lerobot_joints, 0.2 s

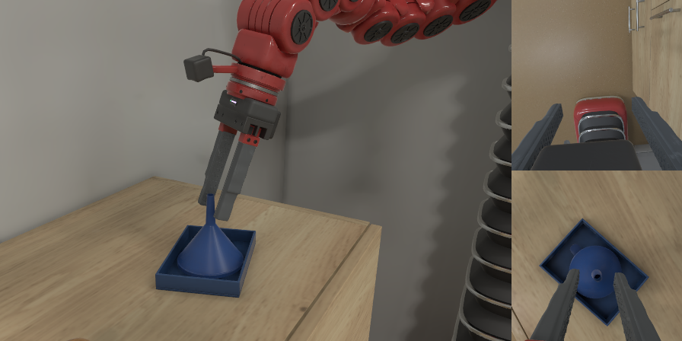R joints 11 6 25 22 -137 29 21, 537 -462 85, 27 -19 -94, -56 -83 0, 40. L joints -56 32 25 2 -4 -34 6, 661 -21 293, 0 0 -100, 0 -100 0, 80. Torso joints 819. Camera 1026 -162 319, -85 -43 -31, -46 89 3
{"right_j1.pos": 10.8, "right_j2.pos": 5.9, "right_j3.pos": 25.2, "right_j4.pos": 22.1, "right_j5.pos": -137.4, "right_j6.pos": 29.4, "right_j7.pos": 21.1, "right_grip.pos": 50, "left_j1.pos": -56.1, "left_j2.pos": 31.7, "left_j3.pos": 24.8, "left_j4.pos": 2.1, "left_j5.pos": -3.9, "left_j6.pos": -33.9, "left_j7.pos": 5.8, "left_grip.pos": 100, "t1.pos": 819.3}

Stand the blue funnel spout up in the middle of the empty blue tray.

{"right_j1.pos": 20.8, "right_j2.pos": 5.1, "right_j3.pos": 26.4, "right_j4.pos": 27.7, "right_j5.pos": -131.8, "right_j6.pos": 32.8, "right_j7.pos": 28.4, "right_grip.pos": 50, "left_j1.pos": -56.3, "left_j2.pos": 31.7, "left_j3.pos": 25.0, "left_j4.pos": 2.1, "left_j5.pos": -3.9, "left_j6.pos": -33.9, "left_j7.pos": 5.7, "left_grip.pos": 100, "t1.pos": 819.4}
